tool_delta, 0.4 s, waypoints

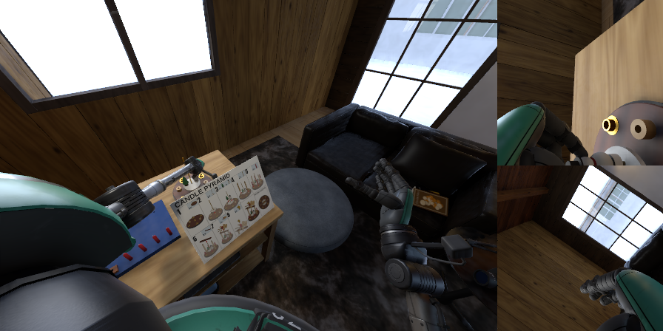R 304 302 297, -46 -16 87, 89 -10 45, 96, tips 15 -12 123, 21 106 124, 4 106 125, -13 107 122, -28 104 102. L -291 651 624, -48 87 9, -19 0 -98, 7, tips 15 -30 124, 16 -61 125, 7 -45 63, -10 -42 56, -22 -42 51. Base. Head 22 43. Camera 767, 0 68 73, 100 0 0

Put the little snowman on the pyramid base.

R500500500 L503500506500500500493t502490497i502510497m500501501r499499500l500500500 B500500500
